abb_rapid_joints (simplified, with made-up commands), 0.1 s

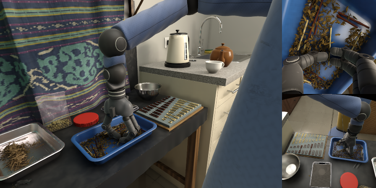R joints 101 6 -111 114 -68 2 -24, 565 130 7, 0 0 -100, -77 -64 0, 4, tips 0 -14 158, 15 12 160, -15 13 160. Torso joints 567. Base. Camera 49 311 385, 83 -45 -34, -49 -87 -4
MoveAbsJ [101.0,6.2,-110.8,114.1,-67.9,1.9,-23.7], v10, fine, tool0;
g_MoveTo 4.1;
Set_thumb [0.0,-14.1,158.3];
Set_index [15.2,12.3,160.3];
Set_middle [-15.2,12.7,160.2];
Set_torso [567.1];
Set_base [0.0,0.0,0.0];

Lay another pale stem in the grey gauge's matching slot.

MoveAbsJ [100.8,6.2,-110.9,114.1,-67.9,1.6,-23.7], v20, fine, tool0;
g_MoveTo 4.4;
Set_thumb [0.0,-13.5,158.8];
Set_index [15.2,12.5,160.4];
Set_middle [-15.2,13.3,160.9];
Set_base [0.0,-0.1,0.0];
